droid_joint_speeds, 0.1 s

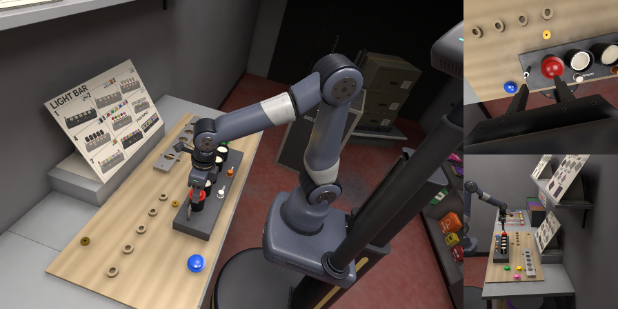R joints -22 21 97 0 61 18, 418 144 172, 0 0 -100, 8 -100 0, 54. Torso joints 538. Base. Camera 266 674 795, 11 -77 -63, -95 -28 17

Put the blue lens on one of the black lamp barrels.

[-0.53, 0.19, 0.07, 0.00, -0.27, 0.54, 0.51, 0.000, 0.000, 0.000, 0.00]
